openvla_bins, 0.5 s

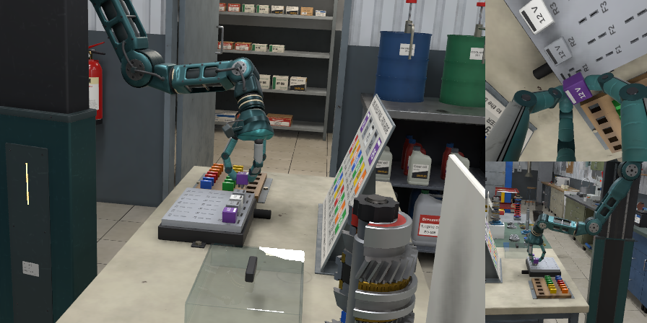R 17 34 1436, -5 97 25, -37 -25 89, 14, tips 0 -5 151, 30 18 151, -5 3 151. Base. Camera 480, 5 -97 -25

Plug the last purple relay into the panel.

127 136 128 128 128 128 62 128 128 128 128 128 128 128 128 128 128 128 128
